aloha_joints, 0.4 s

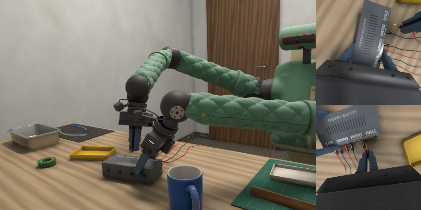R joints -58 143 49 81 115 -61 14, 962 -315 60, 25 8 -97, 30 -95 0, 8. L joints 89 3 -78 52 95 -70 -25, 1017 -206 44, 16 -50 -85, -95 -32 0, 75. Torso joints 389. Camera 1499 318 336, -72 -68 -16, -68 73 -5
[1.557, 0.061, -1.358, 0.903, 1.654, -1.217, -0.442, 0.68, -1.010, 2.493, 0.850, 1.406, 2.000, -1.063, 0.253, 0.07, 0.389]

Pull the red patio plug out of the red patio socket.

[1.572, 0.062, -1.355, 0.907, 1.647, -1.234, -0.417, 0.90, -0.994, 2.484, 0.801, 1.334, 2.025, -1.117, 0.389, 0.00, 0.389]
